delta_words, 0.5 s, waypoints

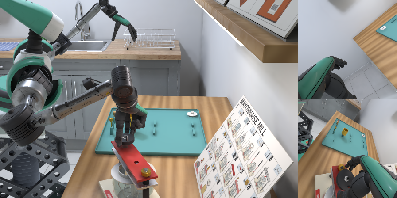R -71 458 912, -11 99 -6, 30 9 95, 67, tips 15 6 124, 24 88 126, 6 88 125, -10 40 64, -22 39 58. L -138 346 1896, -1 100 1, -100 -1 5, 96, tips 15 12 123, 21 -106 124, 4 -106 125, -13 -107 122, -28 -104 102. Base. Camera 640, 0 35 94, 100 0 0

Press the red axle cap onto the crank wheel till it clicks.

R up 22 open 1t500498500i500500500m500500500r500500502l500501501 L right 0 tipaway 0 B500500500
